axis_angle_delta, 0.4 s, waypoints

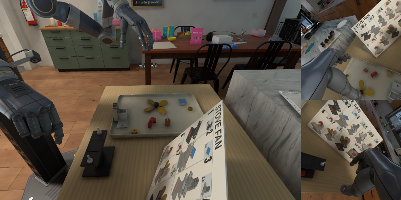R 468 -133 227, 10 -15 -98, 99 12 8, 37, tips 15 11 125, 16 82 126, 6 43 74, -10 41 66, -21 39 60. L 479 255 343, 6 -9 -99, -99 13 -8, 96, tips 15 12 123, 21 -106 124, 4 -106 125, -13 -107 122, -28 -104 102. Base. Camera 801 -249 497, -37 74 -56, 90 45 -1

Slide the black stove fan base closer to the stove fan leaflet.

right position: -0.5 11.9 -8.5; rotation: -0.69 -0.03 0.72 26.3; gripper: 4.5; thumb: 0.0 -0.5 -0.1; index: 0.0 0.6 -0.1; middle: 0.0 0.0 0.1; ring: 0.0 0.0 0.1; little: 0.0 0.0 0.1
left position: 0.0 0.1 0.0; rotation: -0.13 -0.99 -0.04 0.1
